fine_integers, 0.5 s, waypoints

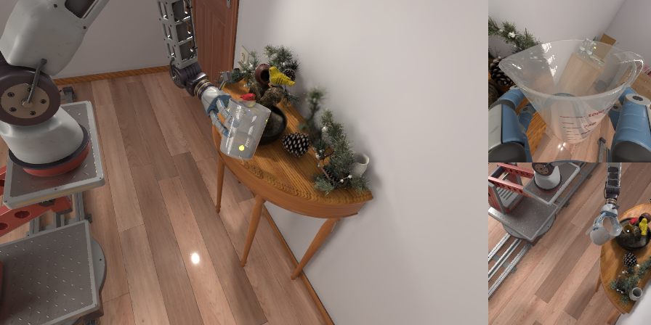R 765 -118 139, 37 -90 -21, -78 -43 45, 114, tips 18 -66 147, 18 65 147, -18 62 148, -18 -60 148. Camera 466 -637 644, 36 57 -74, 90 -42 11
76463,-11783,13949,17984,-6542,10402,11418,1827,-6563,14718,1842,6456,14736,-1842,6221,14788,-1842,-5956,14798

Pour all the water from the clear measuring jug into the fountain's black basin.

73990,-9519,12949,16785,-5317,8125,9944,1833,-4851,15021,1842,3461,15024,-1842,3687,15048,-1842,-3750,14982
